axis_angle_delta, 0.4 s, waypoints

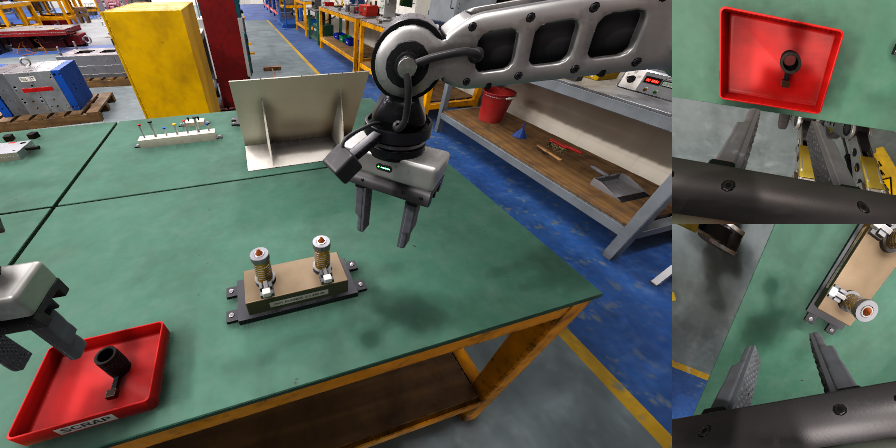R 394 -154 1022, 0 0 -100, 72 69 0, 50. L 354 269 956, 0 0 -100, -2 -100 0, 48. Base. Camera 122 -20 1285, 74 -18 -65, -24 -97 0

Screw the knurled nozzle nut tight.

done
